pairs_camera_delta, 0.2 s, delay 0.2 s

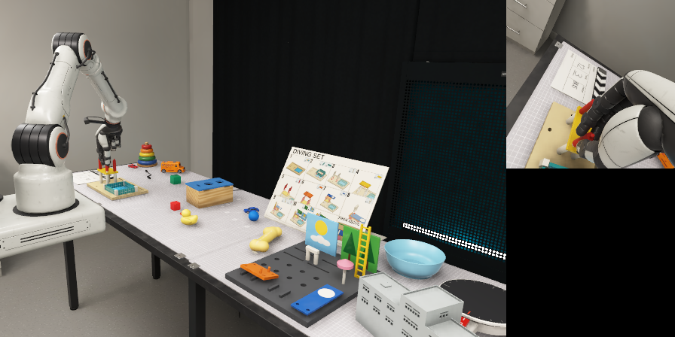R -662 -34 1857, 0 97 25, -55 -21 81, 3, tips 22 52 176, 34 75 178, 9 78 178, -14 59 83, -31 58 75. Base. Camera 587, 3 -97 -25

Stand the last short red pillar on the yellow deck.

position x=-1 y=+4 z=+1 grip=-3 thumb thumb_x=+0 thumb_y=+5 thumb_z=-1 index index_x=-1 index_y=-3 index_z=+0 middle middle_x=+0 middle_y=-4 middle_z=-1 ring ring_x=+0 ring_y=+0 ring_z=+0 little little_x=+1 little_y=-1 little_z=+1 | base forward=+0 left=+0 turn_left=+0.0
